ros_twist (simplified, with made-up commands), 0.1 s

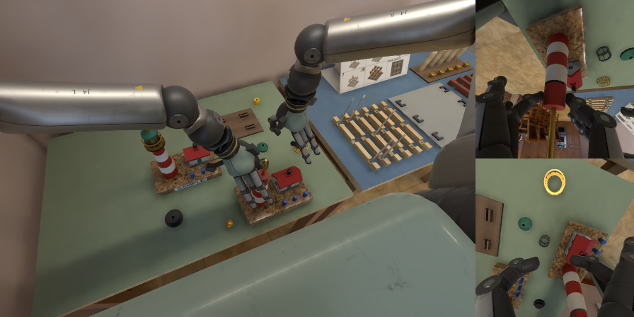R 466 -322 975, 0 0 -100, -91 -40 0, 43, tips 0 -31 129, 23 102 129, 0 29 130, -23 103 129. L 363 -188 996, -23 -51 -83, 93 -38 -3, 29, tips 0 24 145, 23 -82 144, 0 -23 146, -23 -78 145. Base. Head -21 57. Camera 121 -28 1531, 50 -19 -84, -36 -93 0

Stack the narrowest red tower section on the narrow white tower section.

right_twist: {linear: {x: 0.000, y: 0.000, z: 0.000}, angular: {x: 0.00, y: 0.00, z: 0.00}}
right_gripper: {position: 0.043}
right_thumb: {thumb_x: 0.000, thumb_y: 0.000, thumb_z: 0.000}
right_index: {index_x: 0.000, index_y: 0.000, index_z: 0.000}
right_middle: {middle_x: 0.000, middle_y: 0.000, middle_z: 0.000}
right_ring: {ring_x: 0.000, ring_y: 0.000, ring_z: 0.000}
left_twist: {linear: {x: 0.003, y: 0.002, z: -0.004}, angular: {x: 0.00, y: 0.00, z: 0.00}}
left_gripper: {position: 0.015}
left_thumb: {thumb_x: 0.000, thumb_y: 0.000, thumb_z: 0.000}
left_index: {index_x: 0.000, index_y: 0.000, index_z: 0.000}
left_middle: {middle_x: 0.000, middle_y: 0.000, middle_z: 0.000}
left_ring: {ring_x: 0.000, ring_y: 0.000, ring_z: 0.000}
cmd_vel: {linear: {x: 0.000, y: 0.000}, angular: {z: 0.00}}
head: {pan: 0.00, tilt: 0.00}
